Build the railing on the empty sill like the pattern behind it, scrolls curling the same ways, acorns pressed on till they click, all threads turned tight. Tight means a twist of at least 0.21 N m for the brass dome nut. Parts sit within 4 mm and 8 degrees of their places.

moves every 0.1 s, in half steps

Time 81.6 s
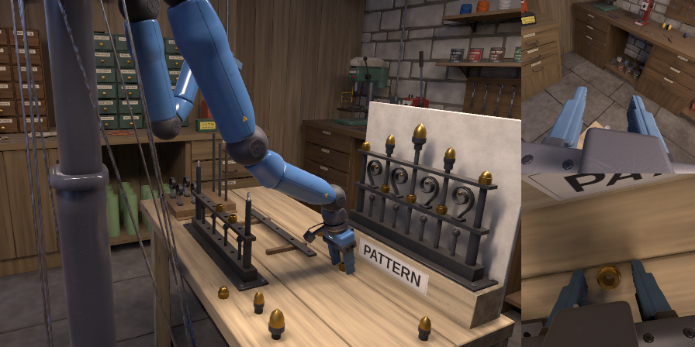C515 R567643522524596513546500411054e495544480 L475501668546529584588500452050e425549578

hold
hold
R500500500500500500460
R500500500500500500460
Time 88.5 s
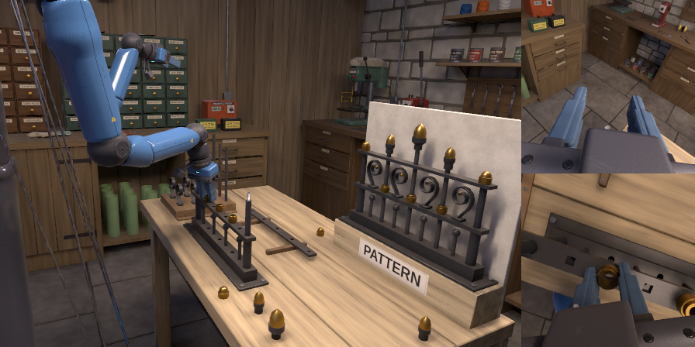C515 R461609570515596524584501446026e412550488 L412501678545529584588500453050e363549588

hold
R499502497498500499528 L501504498500500500490
L505532487496496503500
R500500500 L508564472491492504500
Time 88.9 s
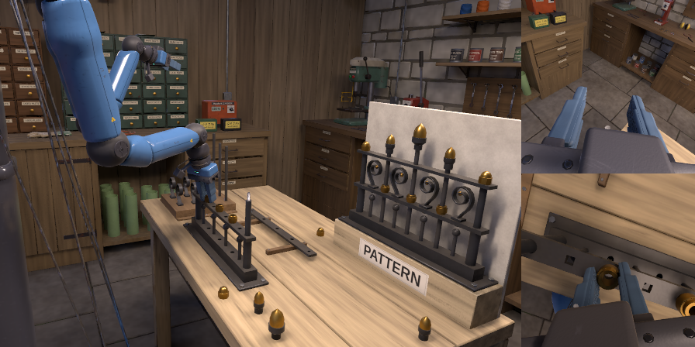C515 R461609570515596523584500446026e411550488 L413506677543531585589500455050e362549585

L510590460485484508500
R500496500 L511602454476478510500
R501476498 L511610449469472511500
R504454493 L510610451467470512500
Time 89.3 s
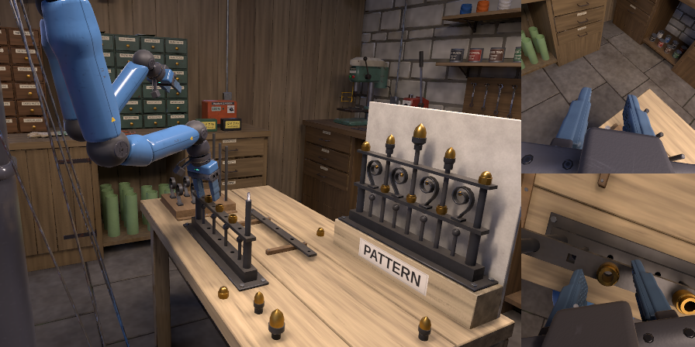C515 R461607570515596523584500446054e411550488 L415526668528547584595499469040e359551574

R513440475 L510610451462468511500
R524436456502500501500 L511612447459464510500
R533430438505504498500 L510610444456462506500
R541424424508510493500 L511608442456462501500
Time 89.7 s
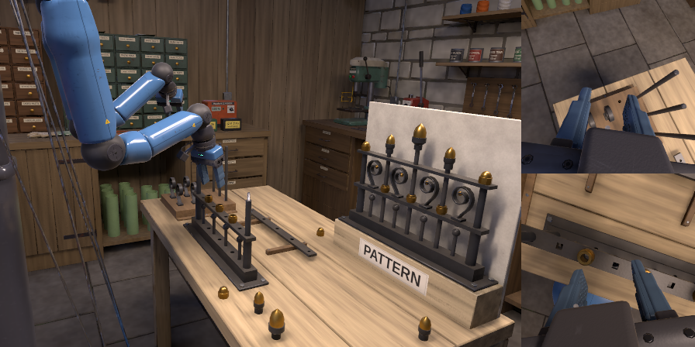C515 R466593561516596525584501445054e410551483 L417550656503571570600500495040e362551574

R545422420512516491500 L513606441455464499500
R547422421517522486500 L513606441456464497500
R547424421518526483500 L515604442458464493500
R548424419519528481500 L517606443462466491500
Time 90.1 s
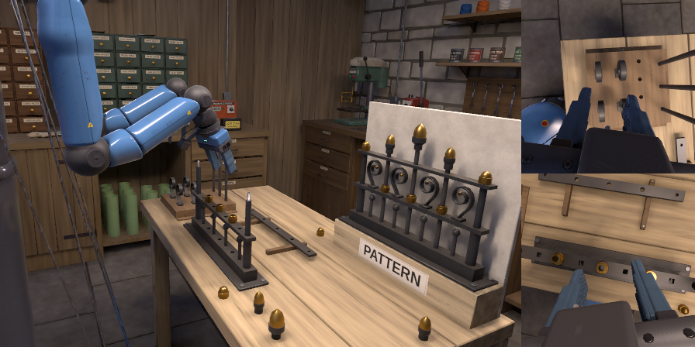C515 R478574541531589534573501431054e405552474 L421577642489591539596500526040e365550576

R551422418519532478500 L517606448465470490500
R552422417518534475500 L515606451470474488500
R552422417520536472500 L511602463476478489500
R553420415519538469500 L506594476482484491500
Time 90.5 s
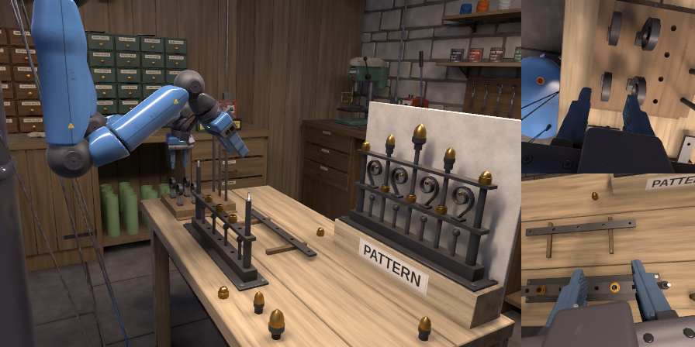C515 R489557523556575535553501415054e398552468 L424600633491598518590501544040e365550576

R554418413515540467500 L503572490489492494500
R553420410514544465500 L502550496
R553420410511544463500 L502524501
R552420408509544462500
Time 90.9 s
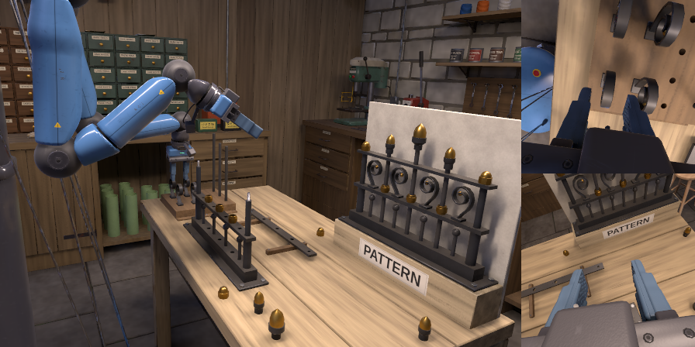C515 R501539504581554520524500403054e392551467 L425609632492599514589500546040e365550576

R551420405506544463500 L500500500
R549422404503542465500
R549426404501538469500
R551428405498530474500
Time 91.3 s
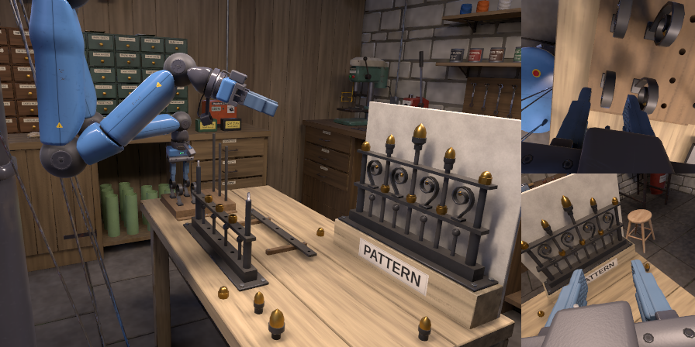C515 R512522483594533495495501400054e394552469 L425609632492599514589500546040e365550576

R551432405499520486500
R551436409
R549436413498504499500
R545438417
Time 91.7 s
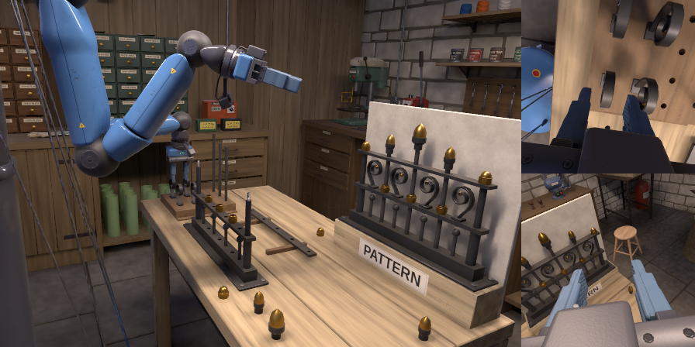C515 R522510466595529489489500401054e412551471 L425610632492599514589500546040e365550576

R533448434
R521460452
R511478476
hold
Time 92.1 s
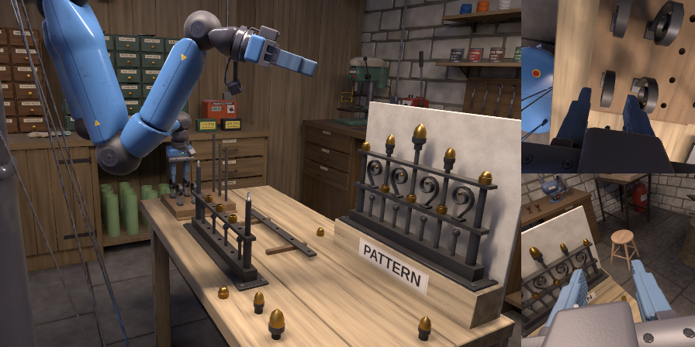C515 R528501455595529489488500401054e425549468 L425609632492599515589500546040e365550576

hold
hold
hold
L500524500
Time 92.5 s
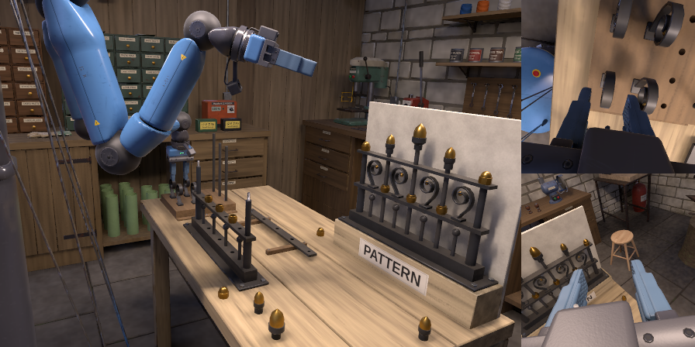C515 R528501455595529489488500401054e425549468 L425610632492599515589500546040e365550576

L501548503503500499500
L501546503
L500534500
L500518500
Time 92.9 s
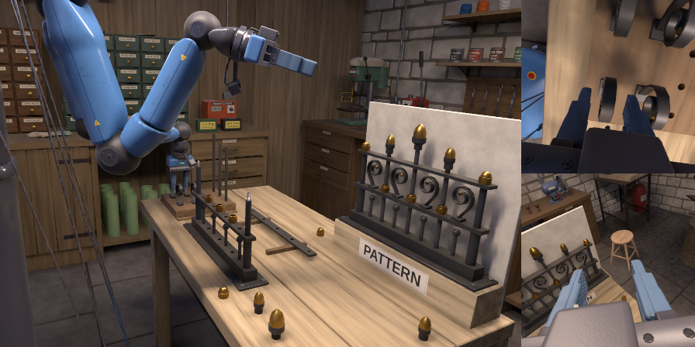C515 R528501455595529489488500401054e425549468 L425619632492598516589500546040e365550576

hold
hold
L498500499500500500460
hold
hold
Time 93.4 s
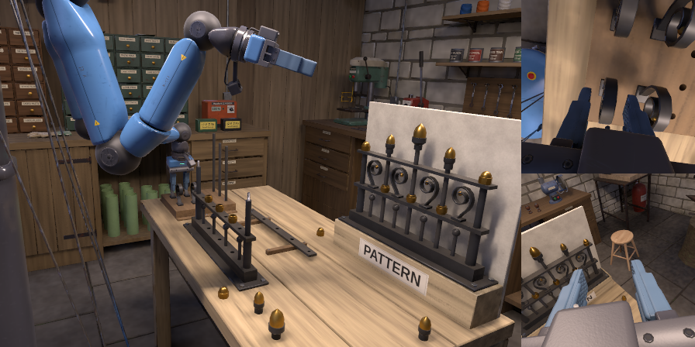C515 R528501455595529489488500401054e425549468 L425620632492598516589500546040e365550576

hold
hold
hold
L500494500
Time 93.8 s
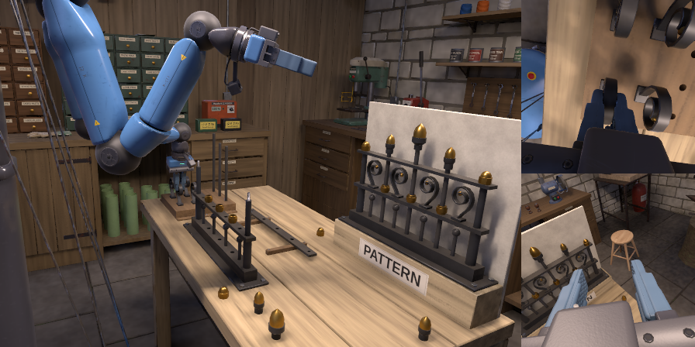C515 R528501455595529489488500401054e425549468 L425620632492598516589500546014e365550576

L500472500
L503446499500502500500
R498498499 L511420492500510500500
L521408482500520500500
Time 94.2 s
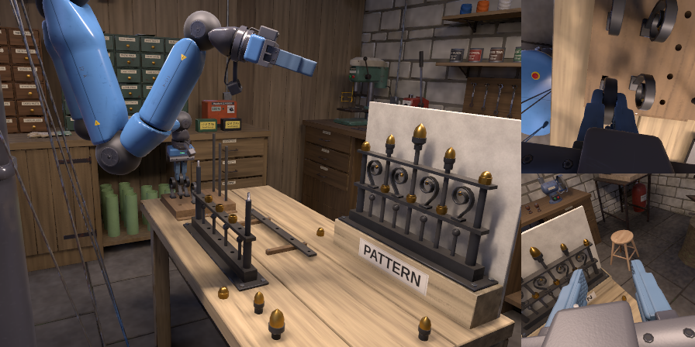C515 R528501455595529489488500401054e425549468 L426609632493598516590499543014e365551576

L540410464500534500500
L557418449499548502500
L570430438497556501500
L576444430498560499500
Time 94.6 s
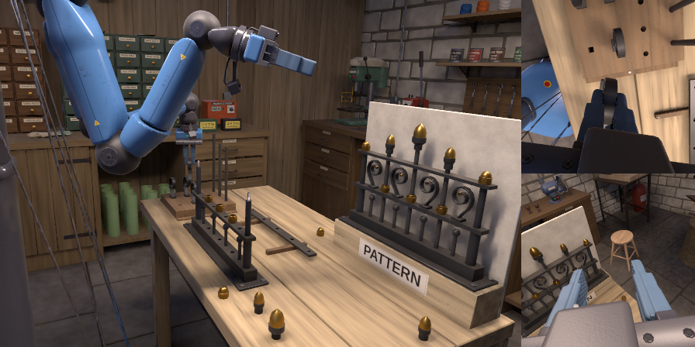C515 R528501455595529489488500401054e425549468 L439589620499599517600500505014e369550575

L578454426498564499500
L575462424498564499500
L570466424498564499500
L566470424498564499500
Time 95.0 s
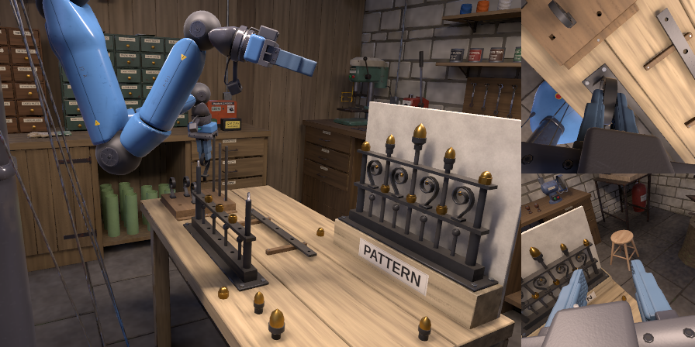C515 R528501455595529489488500401054e425549468 L456581603507599515590500457014e377548574

L561472424497566501500
L558474422497566501500
L552474421500564500500
L545476420500564500500
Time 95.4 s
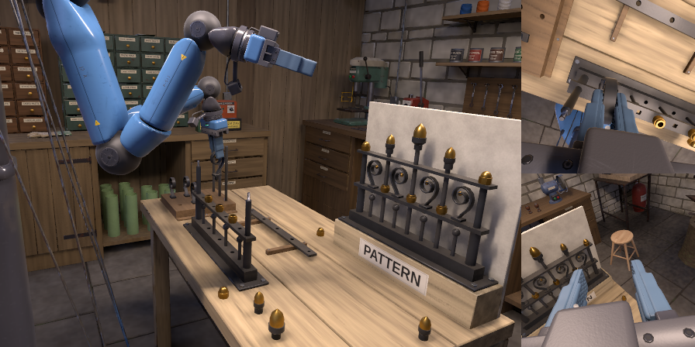C515 R528501455595529489488500401054e425549468 L467576588512599510564500423014e386545571

L542476418498564499500
L538476416498564499500
L534478416500564500500
L530480414500564500500
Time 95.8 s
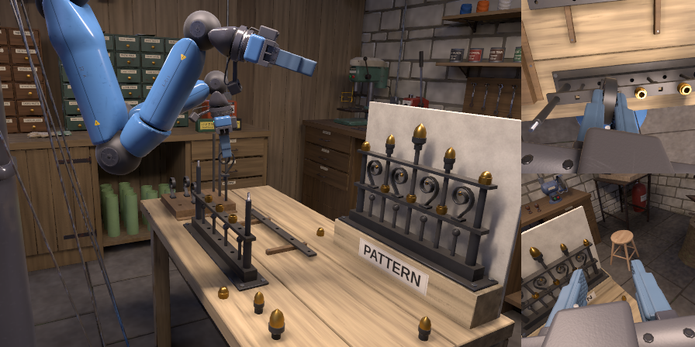C515 R528501455595529489488500401054e425549468 L477571568515599502514500401014e393542567

L529482409498564499500
L527484408499564497500
L524486404501564498500
L524492401501564498500
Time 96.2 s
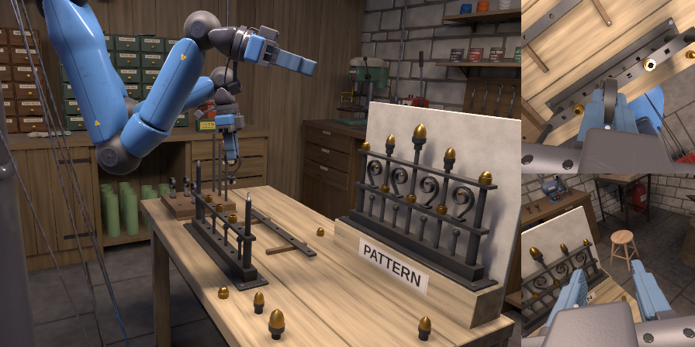C515 R528501455595529489488500401054e425549468 L483568547515599494465500406014e399538561

L523502399498564499500
L521512398498564499500
L519530397499564497500
L517548400499562497500
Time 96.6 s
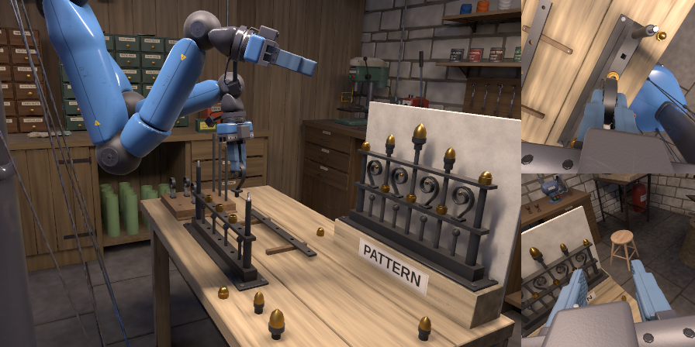C515 R528501455595529489488500401054e425549468 L488572527511599488429500430014e406533553

L515562417498552499500
L510568439498538499500
L504562468498520499500
L500546491
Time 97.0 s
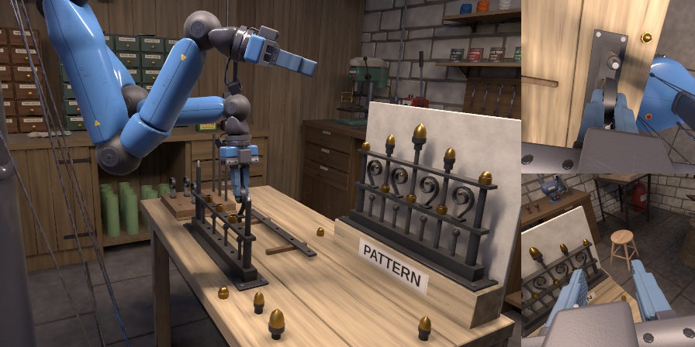C515 R528501455595529489488500401054e425549468 L490586513507599485411500454014e410528547

L499524502
hold
hold
hold
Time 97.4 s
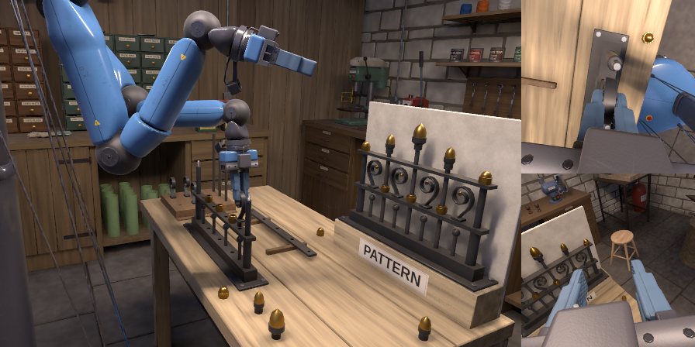C515 R528501455595529489488500401054e425549468 L490589513508598484411500454014e410528547

L502500501
L502502501
L501504503
L499506502
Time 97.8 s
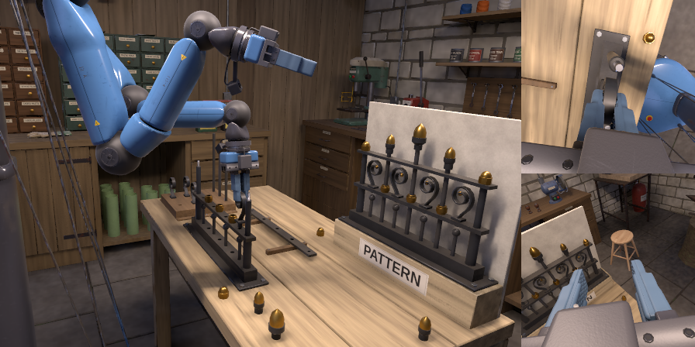C515 R528501455595529489488500401054e425549468 L491590513508598484411500453014e410528547

L499508502
L498510499
L500510500
L500510500
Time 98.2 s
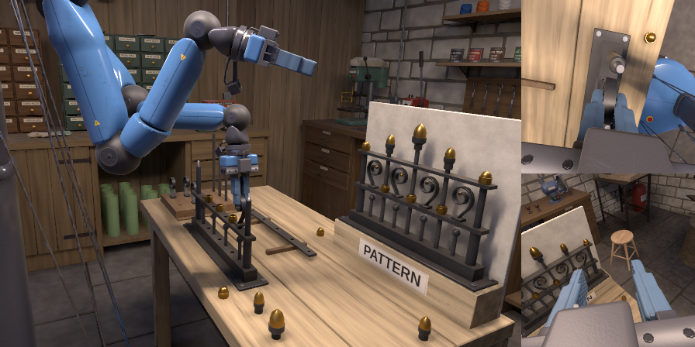C515 R528501455595529489488500401054e425549468 L491592513508598484411500453014e410528547

L500510500
L500510500
L500508500
hold
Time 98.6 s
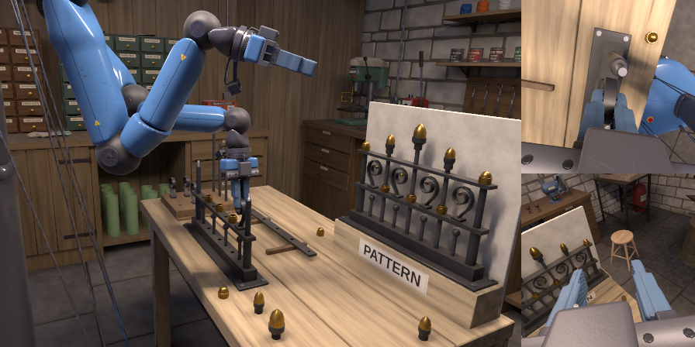C515 R528501455595529489488500401054e425549468 L491594513508598484411500453014e410528547

hold
L497500501500502500526
hold
L500500500500500500500
hold
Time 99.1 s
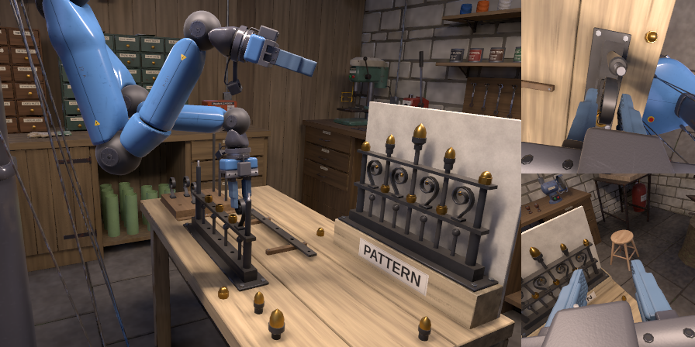C515 R528501455595529489488500401054e425549468 L490595513508598484411500454034e410528547

hold
hold
hold
hold
L500490500
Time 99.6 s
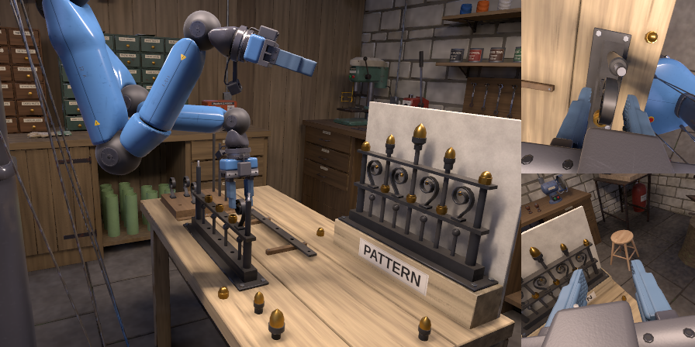C515 R528501455595529489488500401054e425549468 L491594513508598484411500454040e410528547

L499464502
L498438508500494500500
L496418525500476500500
L488410548498458499500
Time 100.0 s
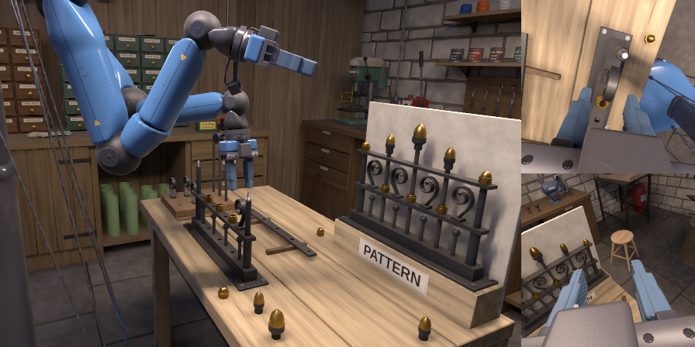C515 R528501455595529489488500401054e425549468 L490580517510598485417500443040e408530549

L479418573496446498500
L469438592496438500500
L462460604496434500500
L459476610496432498500
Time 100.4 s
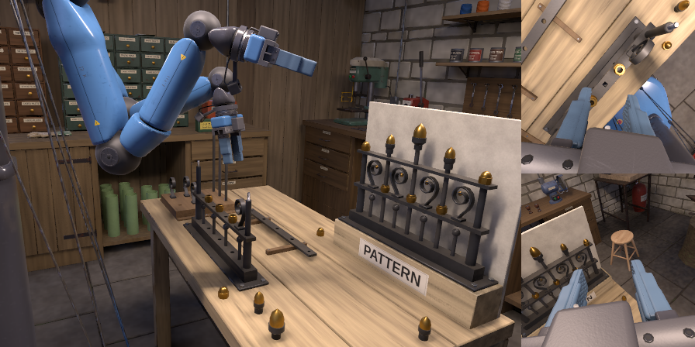C515 R528501455595529489488500401054e425549468 L483567537518598488452499412040e400537556

L457490609499432497500
L457498606499434497500
L458504604498434499500
L458508604500432500500
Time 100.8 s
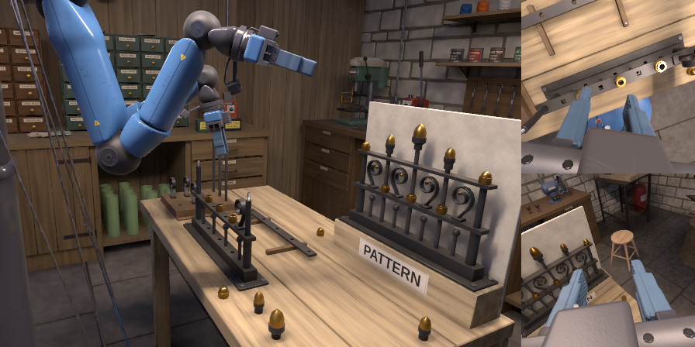C515 R528501455595529489488500401054e425549468 L474567558523597496494498400040e388544564

L457512602500432500500
L458514600500432500500
L457516597502432501500
L459516594502434501500
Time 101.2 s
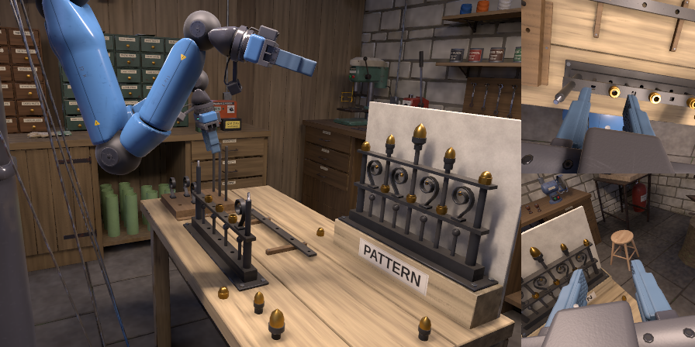C515 R528501455595529489488500401054e425549468 L464570579522597508545498411040e380547569

L458518591502434501500
L458520591501434503500
L458524591498434504500
L460526592499434502500
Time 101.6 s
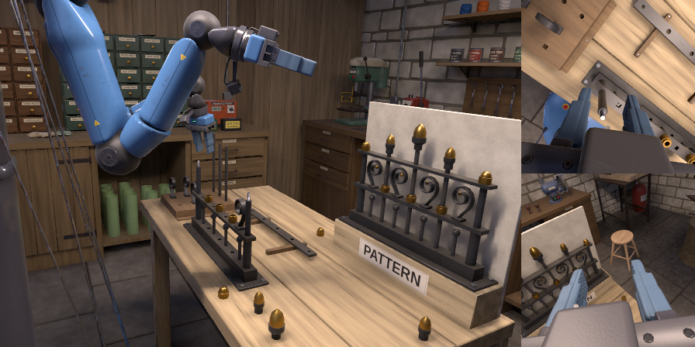C515 R528501455595529489488500401054e425549468 L455574599514598517582498443040e375549572

L459530589499434502500
L460536587498434504500
L462544588498434504500
L463552587497434501500
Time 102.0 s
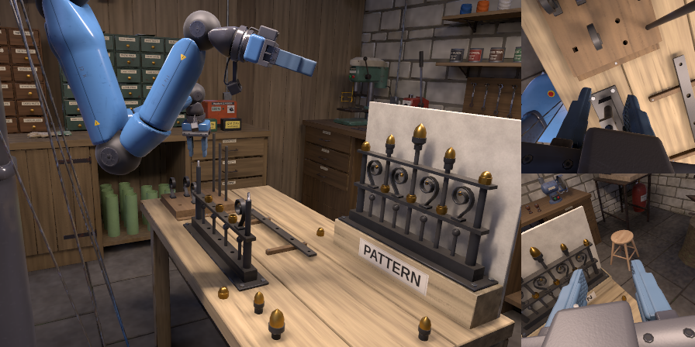C515 R528501455595529489488500401054e425549468 L444584621501598519600499497040e374548576

L466564584497434501500
L472574578497436501500
L478584566498446499500
L486584547498458499500
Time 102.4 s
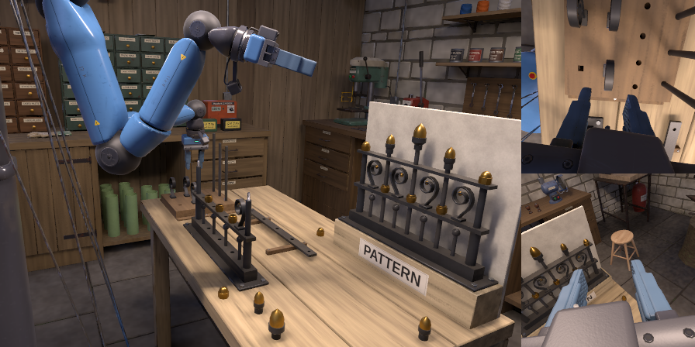C515 R528501455595529489488500401054e425549468 L438601637493599515591500541040e376547583

L494570524500478500500
L501546507
L500522500
hold
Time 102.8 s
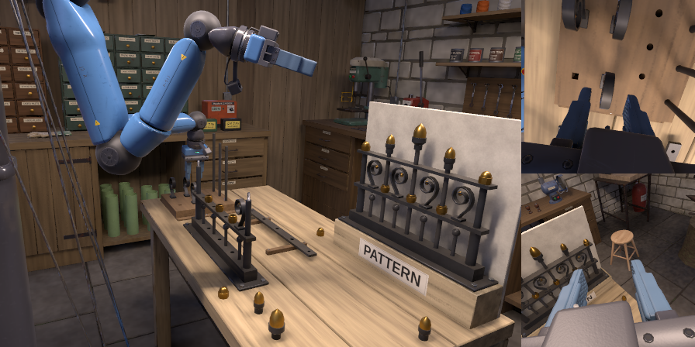C515 R528501455595529489488500401054e425549468 L438610639492599515589500546040e377546585

hold
hold
L503524499
L503548499
